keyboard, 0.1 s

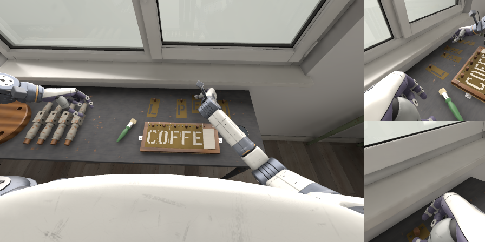R 99 603 518, -46 69 57, 78 1 62, 21, tips 15 22 124, 15 72 125, 7 44 74, -10 40 66, -22 40 59. L -401 489 335, 40 88 -25, -53 0 -85, 21, tips 15 -21 124, 15 -72 125, 6 -43 74, -10 -41 66, -21 -40 59. Base. Head 4 60. Camera 1439, 0 87 50, 100 0 0

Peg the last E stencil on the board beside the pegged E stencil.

R> a2 f9 w8 x1 L> x1
